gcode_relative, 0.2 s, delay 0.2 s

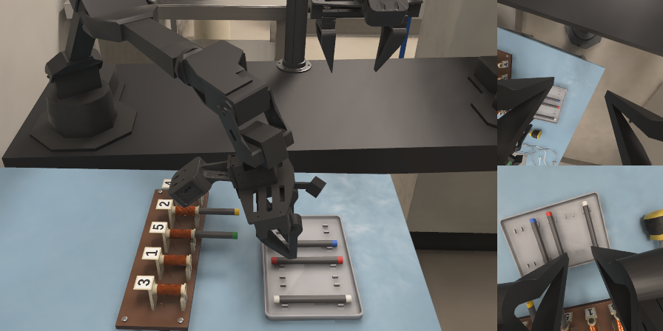R 523 -99 79, 8 25 -96, 100 -5 7, 30. L 288 21 213, -1 -1 -100, -2 100 -1, 66. Camera 972 -167 529, -81 3 -59, 4 100 0

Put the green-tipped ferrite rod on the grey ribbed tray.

T1 G91 G1 X-26.6 Y-37.1 Z4.7 A-4.7 B1.2 C-0.4 S29.7
T2 G91 G1 X0.0 Y-0.1 Z0.0
